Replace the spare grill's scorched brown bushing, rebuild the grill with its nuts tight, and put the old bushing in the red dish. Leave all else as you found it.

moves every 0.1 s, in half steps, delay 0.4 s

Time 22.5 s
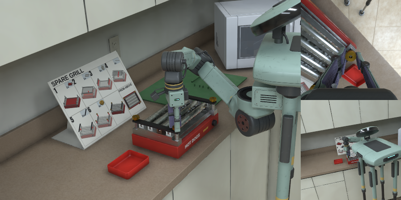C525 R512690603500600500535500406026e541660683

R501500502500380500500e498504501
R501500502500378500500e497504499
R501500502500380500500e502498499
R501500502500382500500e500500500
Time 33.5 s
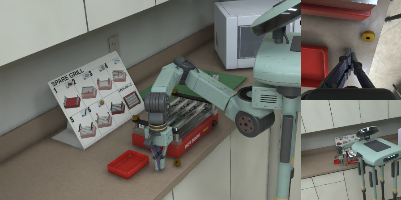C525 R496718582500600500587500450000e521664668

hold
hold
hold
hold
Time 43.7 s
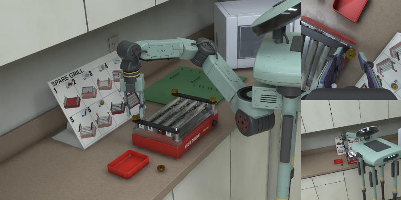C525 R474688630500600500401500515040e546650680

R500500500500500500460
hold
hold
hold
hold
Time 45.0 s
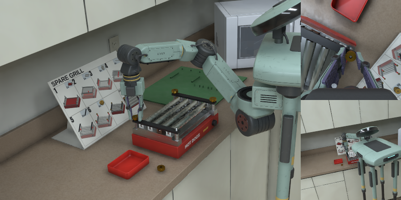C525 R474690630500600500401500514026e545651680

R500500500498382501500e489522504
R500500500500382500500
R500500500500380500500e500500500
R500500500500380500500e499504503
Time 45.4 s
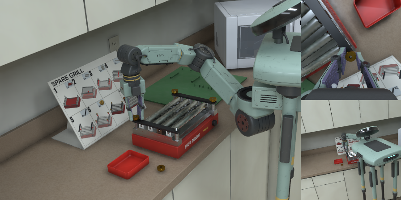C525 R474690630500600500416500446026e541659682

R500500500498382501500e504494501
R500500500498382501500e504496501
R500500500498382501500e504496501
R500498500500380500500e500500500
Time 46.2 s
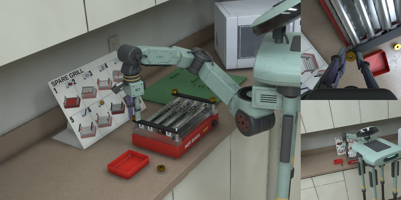C525 R474690630500600500563500422026e541660683

R499498498500380500500e500500500
R499498498500382500500e499498498
R500498500500382500500e496504499
R499498498500382500500e500500500
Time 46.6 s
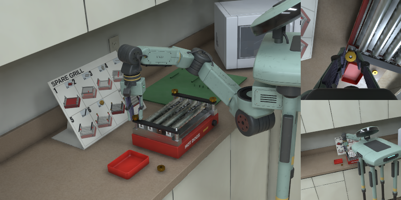C525 R474690630500600500600500494026e541660683

R499498498500380500500e497500499
R499498498500384500500e504492499
R499498498500382500500e496504499
R500498500500406500514
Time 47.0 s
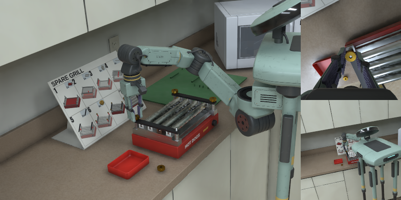C525 R474690630500600500571500570026e541660683

R500498500500448500510
hold
hold
R500502500
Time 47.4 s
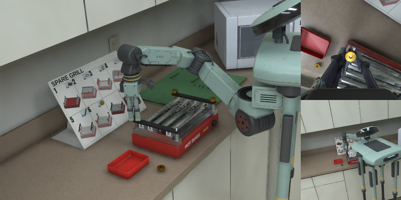C525 R474690630500600500497500600026e540661683

hold
hold
hold
R500500500500546500500
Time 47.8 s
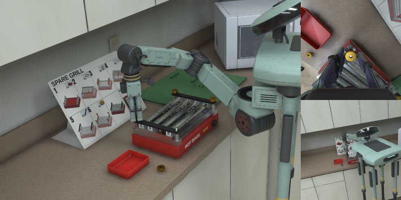C525 R474690630500600500484500599036e539662683

R500500500500594500500
R502498499500618500500
R502500499500618500500e527454492
R500500500500618500500
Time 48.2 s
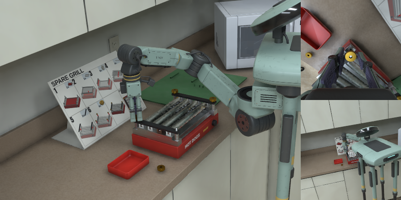C525 R474690630500600500494500600036e540661683

R500500500500616500500e515476493
R500498500498620501500e506490498
R499500498498618501500e501502502
R500500500500618500500e498502501
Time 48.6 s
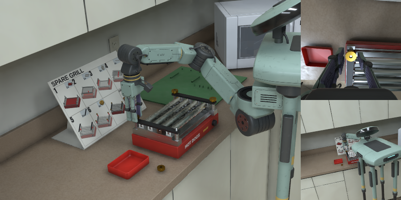C525 R474690630500600501570500572036e545652681

R500500500500616500500e499500498
R500500500500618500500e498502501
R500500500500620500500e500498500
R499500498500618500500e498502501
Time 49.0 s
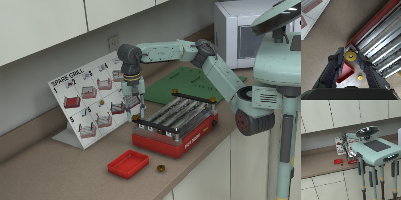C525 R474690630500600500600500495036e545651681

R499500498500620500500e498504501
R498500501500616500500e500500500
R498500501500618500500e500502500
R500500500500618500500e502498499
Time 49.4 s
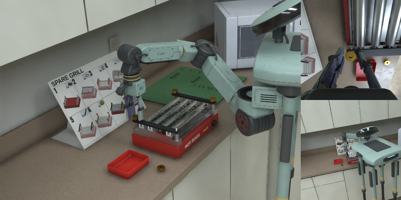C525 R474690630500600500563500422036e545651681

R500500500500616500500e500502500
R500498500500618500500e498502501
R500500500500620500500e500500500
R500500500500620500500e498502501
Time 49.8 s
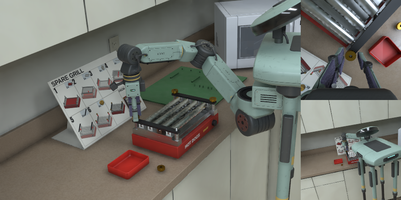C525 R474690629500600500485500401036e545651681

R500500500500618500500e500500500
R500500500500618500500e498502501
R501500502500610500500
R500500500500570500500
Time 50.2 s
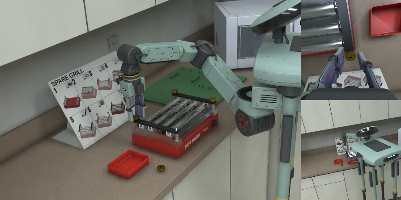C525 R474690630500600500417500445036e545651681

R500500500500530500500
hold
R499500503500500500464
hold
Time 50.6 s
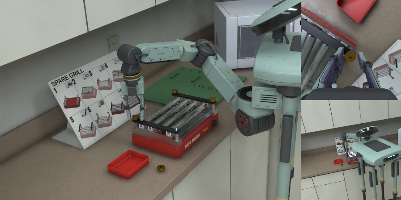C525 R474690630500600500401500513036e546649680

R500500500
hold
hold
hold
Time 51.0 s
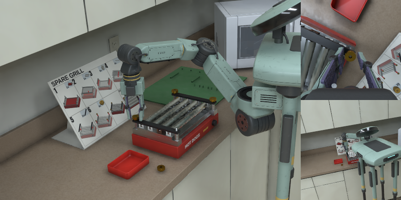C525 R474690630500600500401500516029e546649680

hold
hold
R497500499500492500500
R497500499500454500500
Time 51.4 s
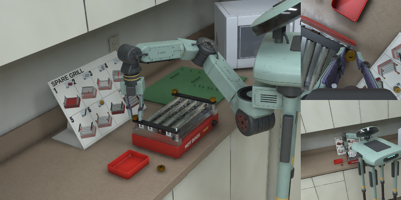C525 R474690630500600500401500515026e546649680

R497500499500410500500e476542512
R499500498500386500500
R499500498500382500500
R499500498500380500500
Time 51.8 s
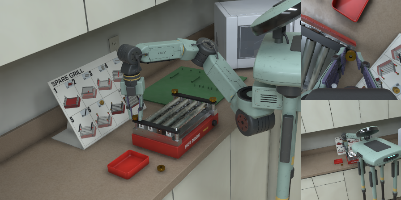C525 R474690630500600500400500504026e546650680

R499500498500382500500e490518503
R499500498500380500500e496508501
R500500500500380500500e500500500
R500500500500380500500e498504501
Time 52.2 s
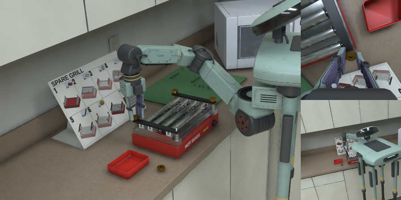C525 R474690630500600500428500430026e541659682

R500500500500382500500e500498500
R500500500500380500500e504494499
R500500500500382500500e502498499
R500500500500382500500e499498498
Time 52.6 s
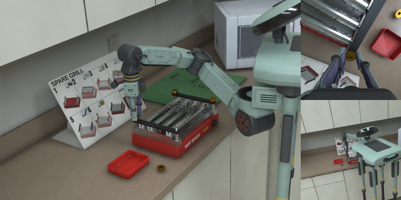C525 R474690630500600500504500400026e540660683

R500500500500382500500e498502501
R500500500500382500500e497500499
R500500500500380500500e496504499
R500500500500382500500e504494499
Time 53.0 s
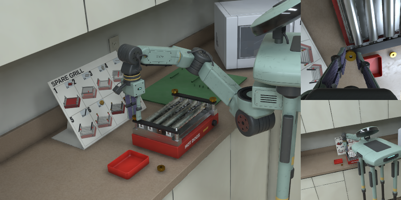C525 R474690630500600500578500437026e541660683

R500500500500380500500e498502501
R498500501500380500500e502496499
R498500501500380500500e496506501
R498500501500380500500e502498499
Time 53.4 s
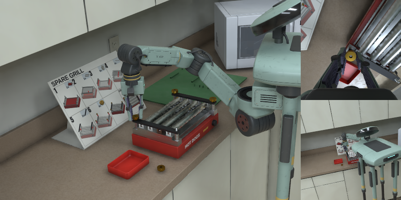C525 R474690630500600500599500515026e541660683

R498500501500380500500e500500500
R498500501500380500500e504494499
R498500501500390500515
R498500501500430500510
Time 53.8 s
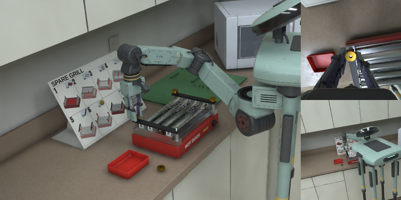C525 R474690630500600500555500583026e540660683

R500500500500472500500
hold
hold
hold
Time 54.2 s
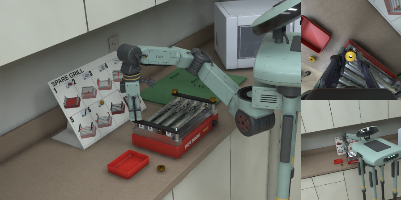C525 R474690630500600500487500599034e539662683

hold
R500500500500546500500
R500500500500592500500e522462495
R500500500500618500500
R500500500500620500500
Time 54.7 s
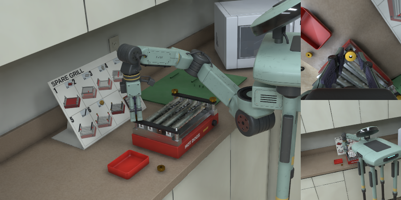C525 R474690630500600500485500599036e539662683

R500500500500620500500
R500500500500620500500e513480496
R500500500500618500500e503500501
R500502500500616500500e501502502
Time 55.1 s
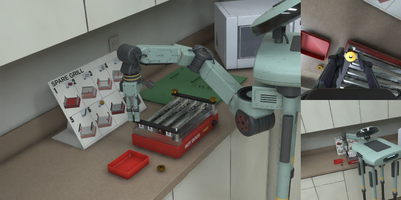C525 R474690630500600500544500590036e544654681

R500500500500616500500e499504503
R499498498501620502500e503500501
R499500498500618500500e500502500
R500500500500620500500e500502500
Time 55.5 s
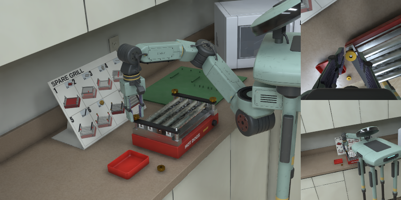C525 R474690630500600500596500527036e545651680

R500500500500620500500e500500500
R500500500500620500500e499502503
R500500500500618500500e500498500
R500502500500618500500e498502501
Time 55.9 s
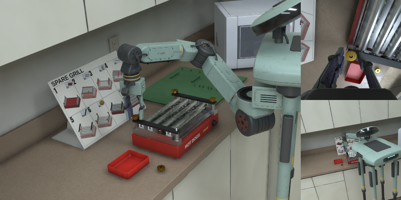C525 R474690630500600500585500447036e545651681

R500500500500618500500e498504501
R499500498500616500500e500500500
R498500501500620500500e498502501
R498500501500620500500e499498498
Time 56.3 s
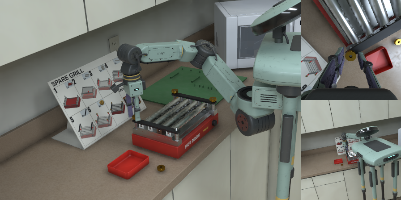C525 R474690630500600500516500401036e545651681

R500500500500620500500e500502500
R500500500500618500500e498504501
R500500500500618500500e502498499
R501500502500610500500e504492499
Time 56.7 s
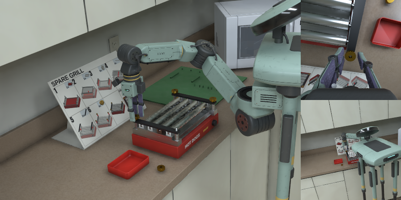C525 R474690630500600500437500422036e545651681

R501500502500572500500
R500500500500530500500
hold
R500500500500500500464
